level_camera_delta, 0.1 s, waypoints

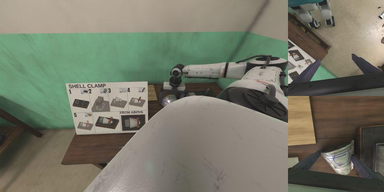R 189 527 476, 0 100 0, 99 0 -14, 124. L -425 252 8, 0 100 0, -62 0 -79, 128. Base. Head -52 44. Camera 560, 0 70 72, 100 0 0

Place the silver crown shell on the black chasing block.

R500469500500499501490 L500500499 B500500500 E502500
